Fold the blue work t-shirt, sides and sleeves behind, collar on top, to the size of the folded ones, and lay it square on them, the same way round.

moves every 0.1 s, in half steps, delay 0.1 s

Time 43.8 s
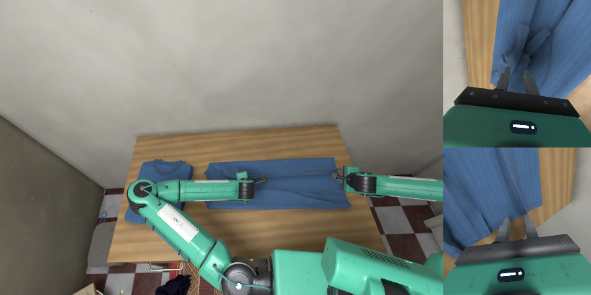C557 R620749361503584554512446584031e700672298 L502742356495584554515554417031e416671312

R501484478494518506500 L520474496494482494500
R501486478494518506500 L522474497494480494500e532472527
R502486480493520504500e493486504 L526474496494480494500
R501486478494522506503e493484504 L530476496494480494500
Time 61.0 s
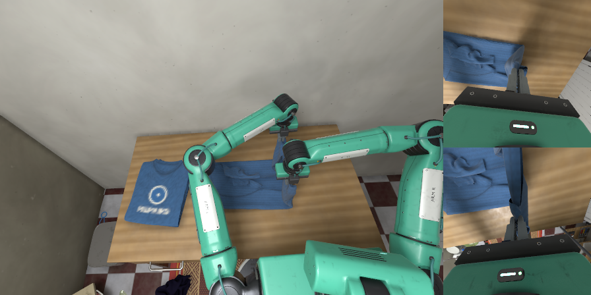C557 R547703335507600500600493502004e636641339 L547703387508600500600492502003e466661336

R544502498500510498500 L560502497502508500500 B501505523
R544500497502508500500 L562500496500508500500 B501506523
R546500497500508500500 L562500495500510498500 B501506523
R544502498500510498500 L560500495500510498500 B501505523
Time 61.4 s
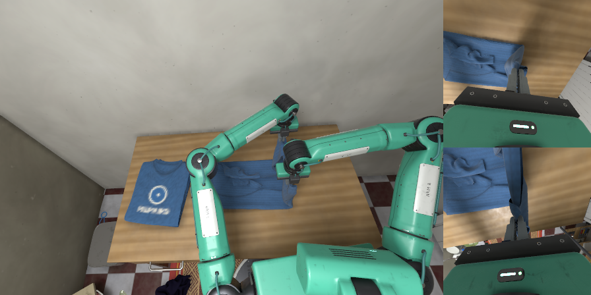C557 R547703335507600500600493502004e636641343 L547703387508600500600492501003e468661333

R542502497500510498500 L558500496502508500500 B501505522
R542500496500508500500 L558502497502508500500 B501505521
R538500497500508500500 L554502496500508500500 B500504521
R536502495500508498500 L550500497500508500500 B500504520
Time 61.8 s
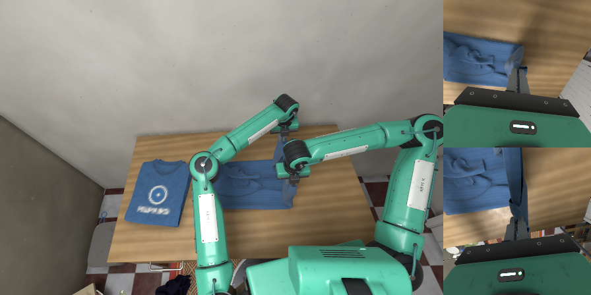C557 R547703335507600500600493502004e636643346 L547704387508600500600492501003e471661329

R536502496500508498500 L548500496502508500500 B501504518
R532500498500508500500 L544500497502506500500 B501504517
R528502499500506500500 L540502497500506500500 B501504516
R526502497500506498500 L536500495500506498500 B500503514
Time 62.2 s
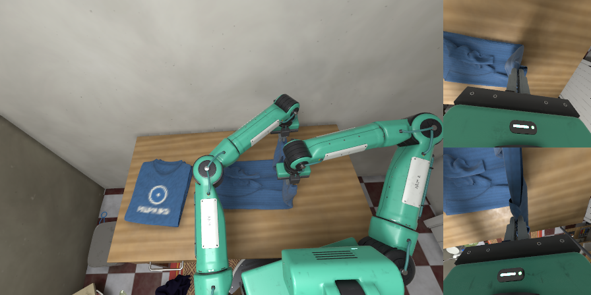C557 R547704335507600500600493501004e635644348 L547704387508600500600492502003e474661326

R522500495 L530500496500506498500 B500503512
R518500495500504500500 L526500496500504500500 B500502510
R514502497 L520500497 B501502508
R512502499500502500500e511498493 L514500499500502500500 B501502507
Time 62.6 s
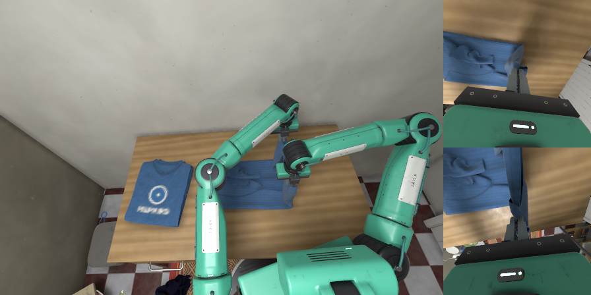C557 R547703335507600500600493501004e635646349 L547703387508600500600492501003e476661324

R506500499500502498500 L508502497 B500501505
R500500496 L504500496
hold
hold
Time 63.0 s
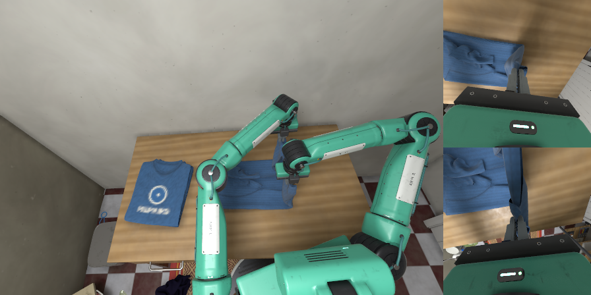C557 R547704335508600500600492502004e634645349 L547704387508600500600492502003e476662323

hold
hold
hold
hold
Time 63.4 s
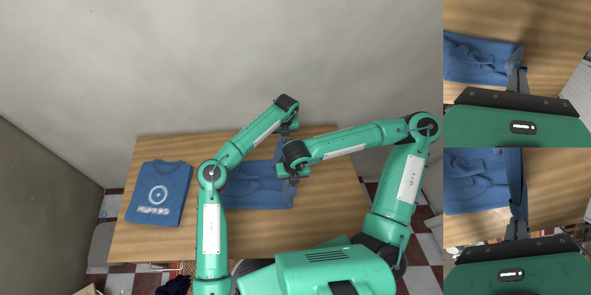C557 R547704335508600500600492502004e634645349 L547703387508600500600492502003e476662323

hold
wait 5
R480502496 L480500498
R460502496500500498500 L458502498500500498500
R444504497 L442504499
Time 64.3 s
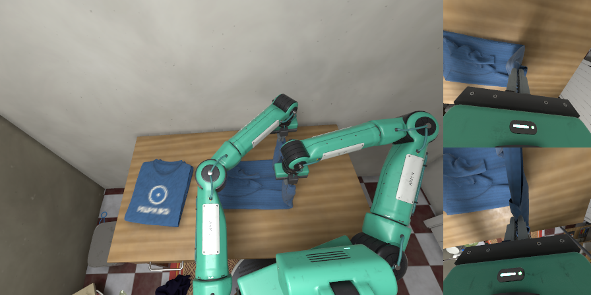C557 R543704335509600500600491502004e630644351 L543704387509600500600491502003e472662323

R438508496500500498500 L436506498500500496500
R434512496500500498500 L432512498
R428514495500500496500 L426516499500500498500
R420520496 L418520498500500496500
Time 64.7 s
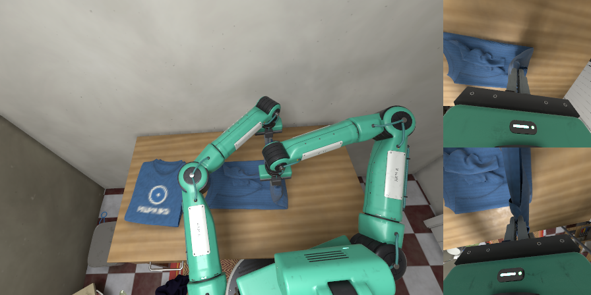C557 R531706335510599500599490502004e618642354 L530706387510599500599490502003e461663322

R412526496500500498500e405498511 L412524500
R408532495500500496500 L408530499500500496500
R408536495 L406534499
R408538495500500498500 L404538499498500496500
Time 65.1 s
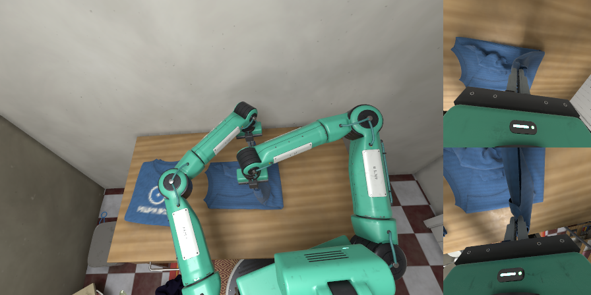C557 R511712334514599499599486502004e596642357 L510711388513599500599487501003e444667319

R410540496500500496500 L408540499498500496500
R410542496500500496500 L410542500500500496500
R414542496500500496500 L412542500500500496500
R422542497 L418542500500500496500
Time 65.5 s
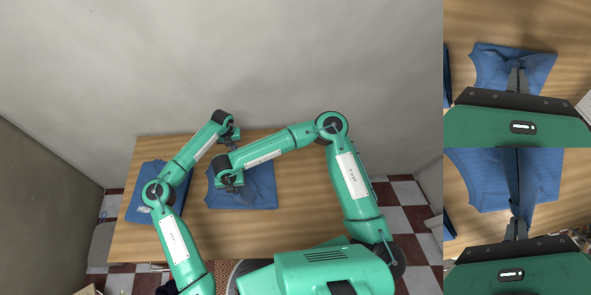C557 R491720334517599499599483502004e573647356 L489720388517599500599483501003e429673313

R426542497500500498500 L426542501500500496500
R434542498500500496500 L434542502
R442544499 L440540500500498496500
R452544499502500498500 L450542499
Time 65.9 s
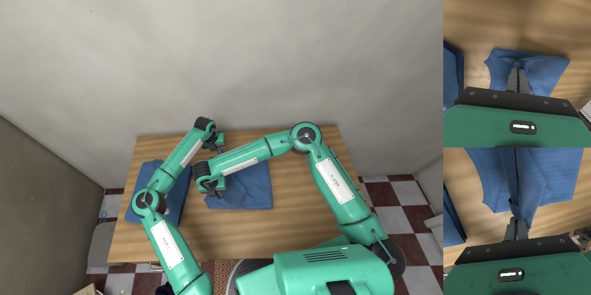C557 R474730334520598499598480502004e555655352 L473730388519598499598481502003e419680307

R460546498500500496500 L458544500502500496500
R468546499500500496500 L466544499
R474546500 L474544500500500496500
R482544498500500498500 L482544500
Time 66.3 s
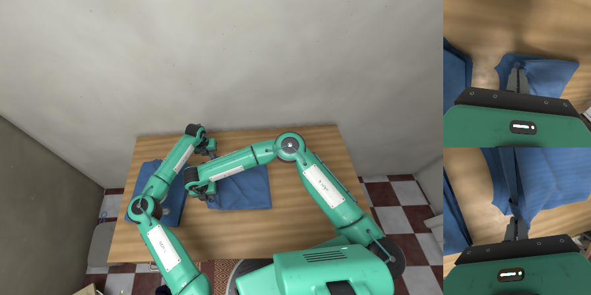C557 R465741334523597500597477502004e542664348 L463741388523597500597477502003e414687303

R488542499500500496500 L486542501500500498500
R492538497 L490538499502500498500
R496536498500500498500 L494534499502500498500
R498532498 L500530498500500498500
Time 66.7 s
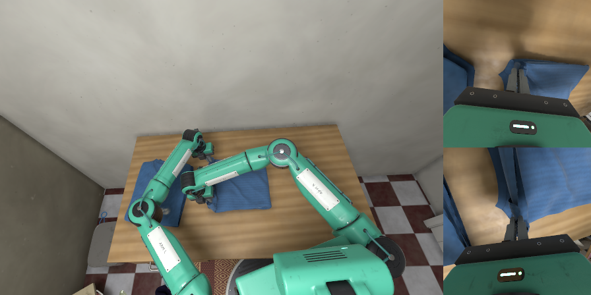C557 R462750333525597500597475502004e537670346 L460749389524597500597476501003e413692302

R500524498 L502524498500500498500
R502514498 L502514500
hold
R502502498500500498500 L502500498
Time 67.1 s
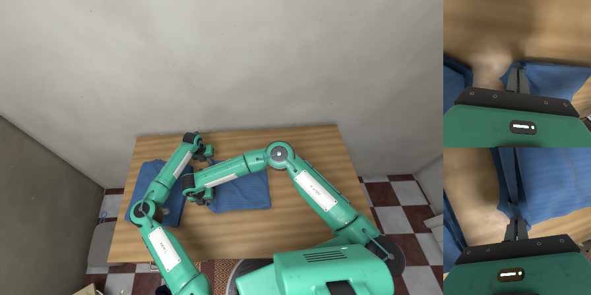C557 R462753333525597500597475502004e536672346 L460753389525597500597475501003e413694302

hold
hold
R504500500
hold
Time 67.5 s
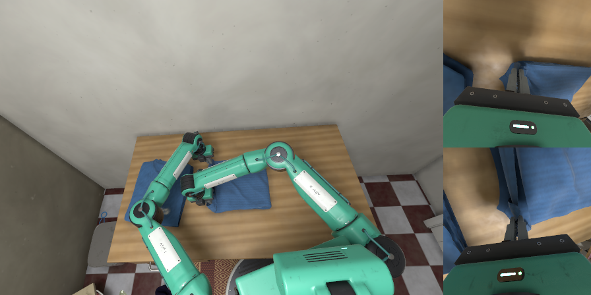C557 R462753333526597500597474502004e536672345 L460753388525597500597475501003e413694302

hold
hold
hold
R502500498
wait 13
R502504498500500500511 L500504500500498500512
R500506498500500502526 L500506500500500500527
R498506498500500504500 L498508498500500502500
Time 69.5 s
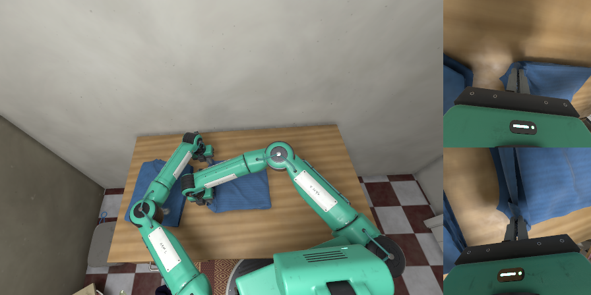C557 R462753334526597500597474502009e536672346 L460753389525597500597475502003e413694302

R494506499499500506500 L494506497499500506500
R486504499501500508500 L486502499501500510500
R478500498501502512500 L478500498501500512500
R472498497500502516500 L472498497501500514500
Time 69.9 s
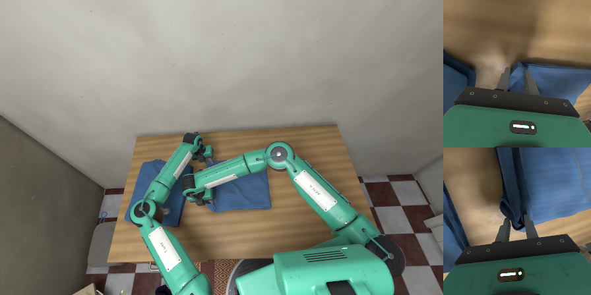C557 R459754333520598500598480502030e536673346 L457754389520598500598480502030e413693302

R470494499500500516504 L470494499500500516504
R474478500501500514500 L474478500500500516500
R484458499501500512506 L484460499499500512506
R502442498499500510500 L500442496499500508500
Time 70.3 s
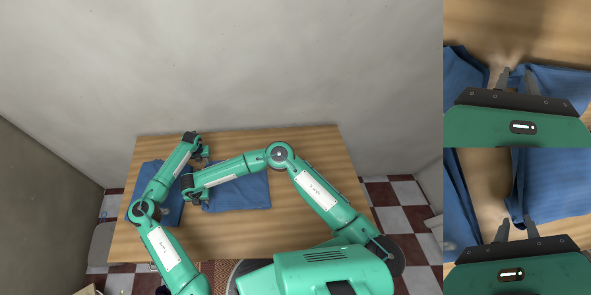C557 R453752333511599500599489501034e536672346 L451752389510599500599490501034e412689302

R518438498499500506500 L518436498501500506500
R526454500500500504500 L528452499499500506500
R528472499 L530474499
R534482499500500500500 L534482499
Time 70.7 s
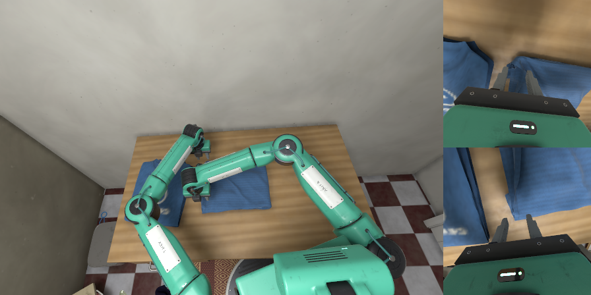C557 R456739333505600500600495501040e544663349 L454739388505600500600495502040e414682304

R538482498 L539482496
R545480496500500502500 L547480494502500502500
R550482499500500502503 L553482495502500502503
R556484499 L558484497e530482521
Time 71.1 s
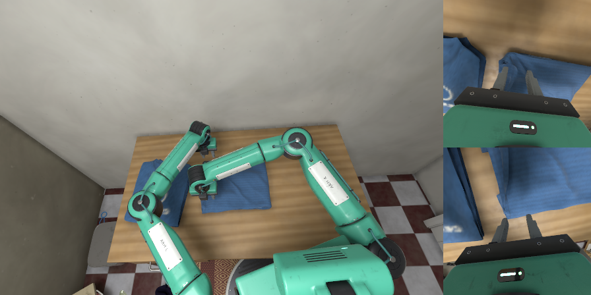C557 R465735333504600500600496501041e553659353 L463735388504600500600496502041e418680306

R562484500e555476517 L562484498e534484523
R568488498500500502500 L571486497500500502500
R570492499 L575492495
R577498497 L579498495
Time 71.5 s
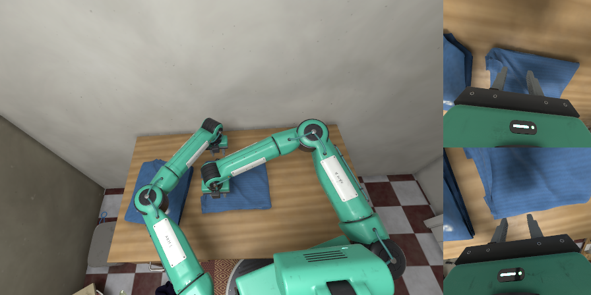C557 R477732333503600500600497501043e563655356 L475732388503600500600497502043e423677310

R580500500500500500500 L581500498500500502500
R582504500 L585504498
R584508500500500502500 L587508498
R585514498 L585512498
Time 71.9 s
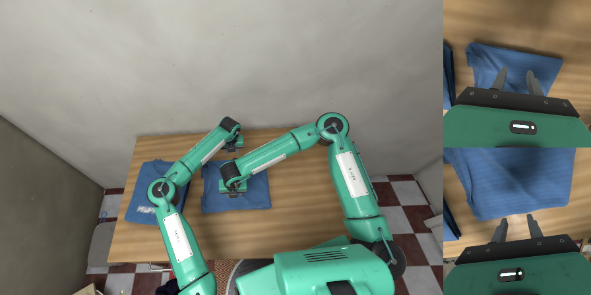C557 R497732333502600500600498501043e584653360 L496732388502600500600498502043e437677317

R584518500 L585516498
R580520500500500500500 L581520498500500502500
R576520499500500500503e570502499 L577520497500500502503
R572522499500500500500 L573520497
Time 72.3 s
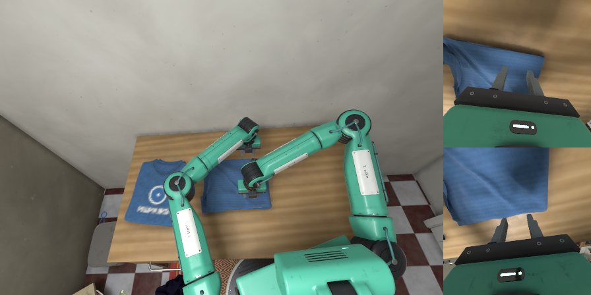C557 R515736333501600500600499501044e601654361 L514735388501600500600499502043e450679322

R564520498 L565522496
R558520499 L558522497
R548518501 L548518499502500502500
R528512499500500500500 L528510499
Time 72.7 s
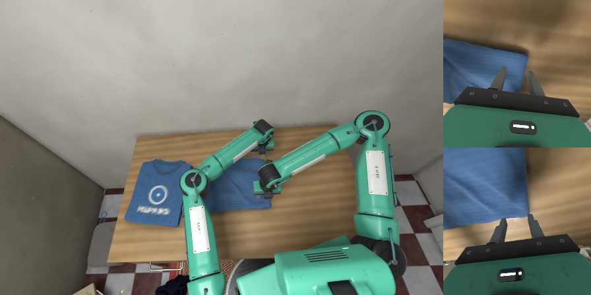C557 R529740334500600500600500501046e614656360 L528740388500600500600500502046e461681325

hold
hold
hold
hold
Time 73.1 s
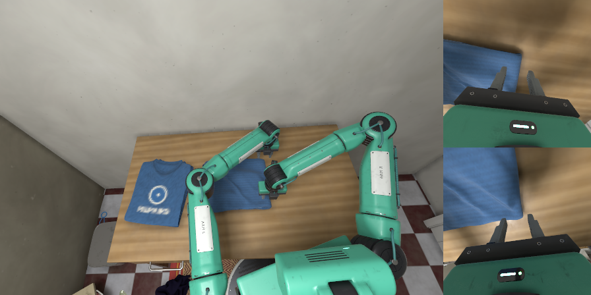C557 R531741334500600500600500502046e616657360 L530741388500600500600500502046e462681325

hold
hold
R498500496
hold
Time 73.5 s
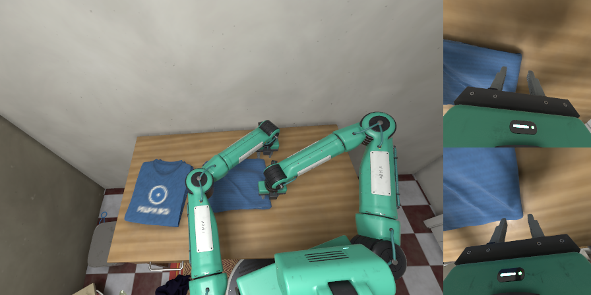C557 R531740334500600500600500501046e615657360 L531741388500600500600500502046e462681325

hold
hold
R496508498 L496508496
R496516498502500502503 L494514495500500502503
R494524497501500506500 L494524495500500504500
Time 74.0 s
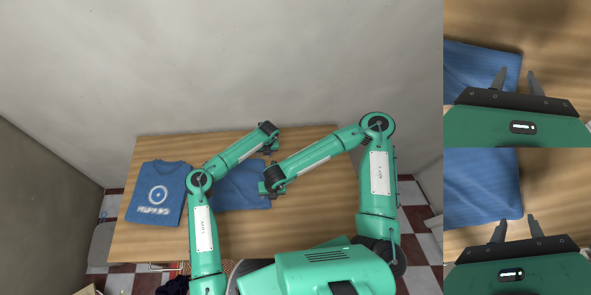C557 R531741333500600500600500502046e615657360 L530742387500600500600500502046e462681325

R496530500499500508500 L495530493499500506500
R496538500499500506500 L495538493501500508500
R494544497501500506500e501524508 L494542495501500508500
R496544498501500508500e502524504 L494542495499500506500
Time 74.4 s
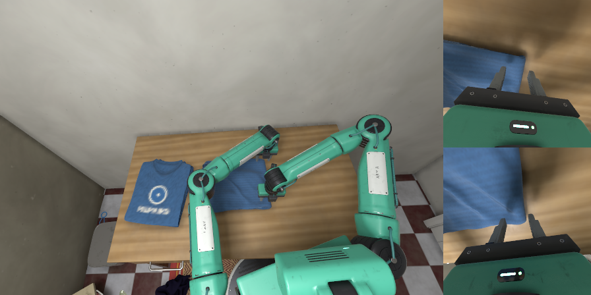C557 R530750334494600500600506502049e615663362 L529750387494600500600506502049e464685325

R498542498499500506503 L496542498499500506503
R498536498499500506500 L498536498
R498530498 L500528498502500504500
R498522496 L498522496
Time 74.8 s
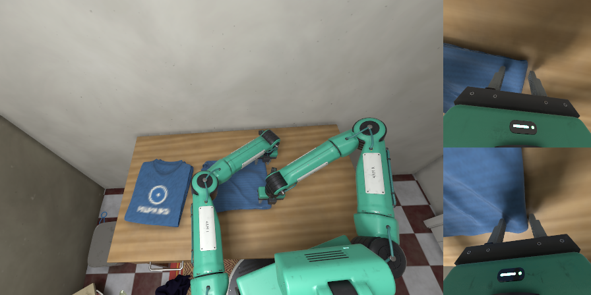C557 R530758334490599500599510502052e616668363 L529758387490599500599510502052e466688325

R500518498 L498516496
R500514498 L498514498
R498512498 L500512498
L498508498
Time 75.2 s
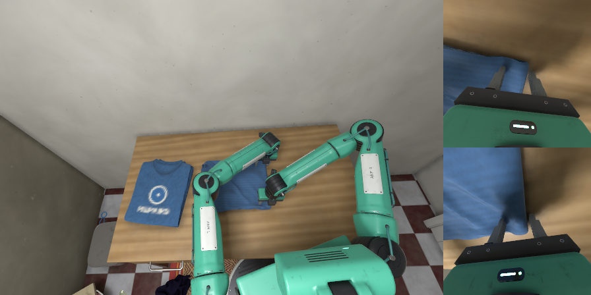C557 R530761334490599500599510502052e616671363 L529761387489599500599511502052e467690325

hold
hold
R498506498500500500494 L496506498498500498494
R496506498500500500488 L494506497498500498488
R496504498
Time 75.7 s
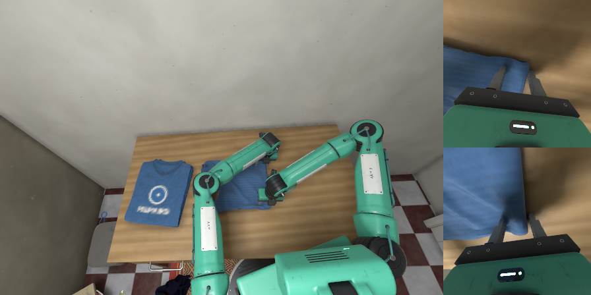C557 R529761334489599500599511502041e616671363 L528761387489599500599511502041e466690325

R496504498500500498490 L496508498500500500490
R496506498 L494508497500500500490
R496506498500500498496 L496508498500500498495
R496506498 L496508498
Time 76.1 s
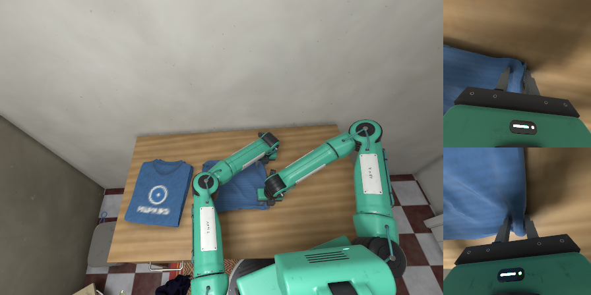C557 R529761333489599500599511502031e615671363 L527760387489599500599511502031e466690325

R496506498500500500490 L496508498498500498491
R496506498 L494508497
R496508498498502498495 L496508498500502498493
R494508497 L494508497
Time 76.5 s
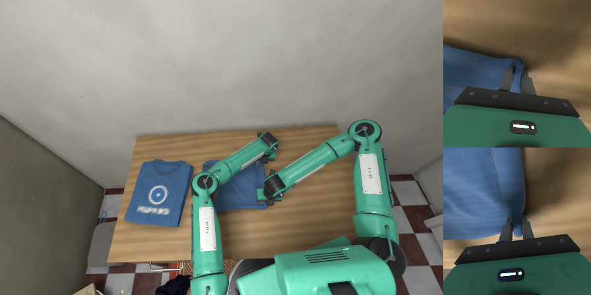C557 R528761334489599500599511502016e614671364 L526760387489599500599511502017e465690325

R496506498500500500492 L494510497500500500492
R494506497 L494510497
R494508497500500498494 L494512497500500498494
R494508497498500498494 L492510499500500498494
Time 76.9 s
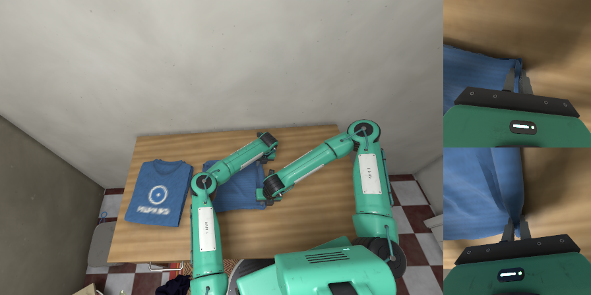C557 R527761334489599501599511502011e612671364 L526760386489599500599511502009e464689325

R492506497498500500495 L492512499498500500495
R494508497500500500495 L494512497498500500495
R496508498500500500495
hold
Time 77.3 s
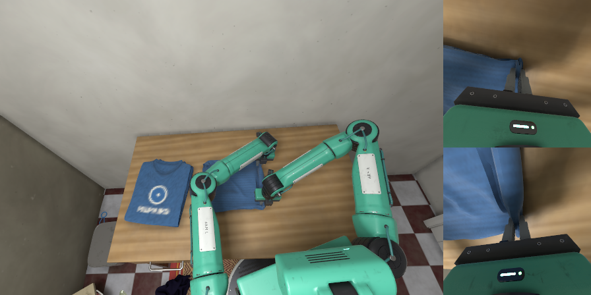C557 R526761334489599500599511502010e612671364 L525760387490599500599510501008e463689325

hold
hold
hold
R494490497500500496500e486484499 L494496497500500498500
R490474497501500494500e484472499 L492480497500500496500
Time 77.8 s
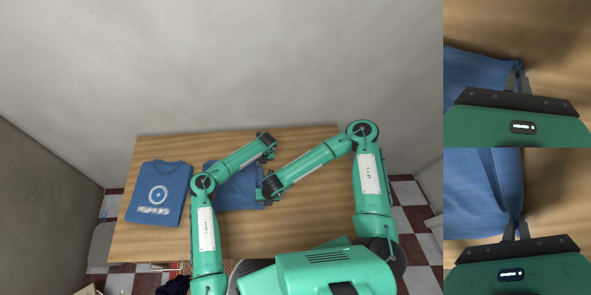C557 R526760334490599500599510502010e612671364 L525760387490599500599510501008e463689325

R488464497499500494500e484470497 L488468497499500494500
R488460497499500494500 L488460497499500492500
R486454495501500492500 L486454497501500492500
R482450494501500492500 L482448498501500492500
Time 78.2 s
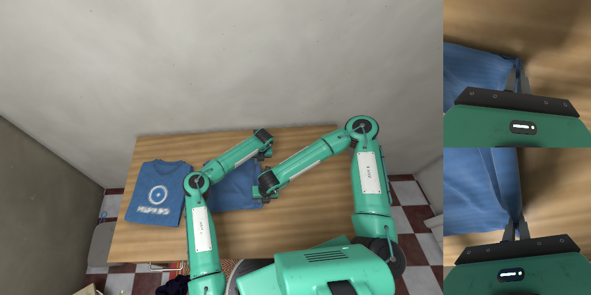C557 R523750334495600500600505502010e607663363 L522751386495600500600505501007e457685324

R480446496501500490500 L478444498501500492500
R480444498499500490500 L478444498501500490500
R476440498499500490500 L476440498499500490500
R474438498501500488500 L474436498499500490500
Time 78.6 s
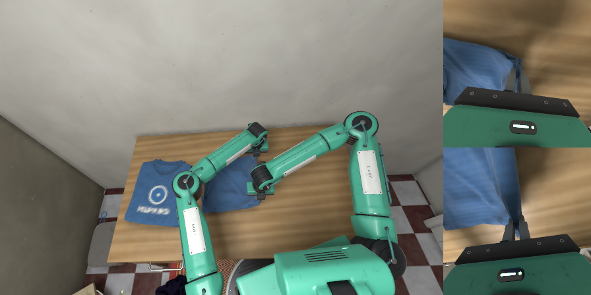C557 R519739334501600500600499502010e603657362 L518739386502600500600498501007e451681322

R472436497501500488500 L472434497501500490500
R470432495499500488500e461456484 L470432497501500488500
R468430495499500488500 L468430497499500488500
R466430497501500488500 L466430497499500488500
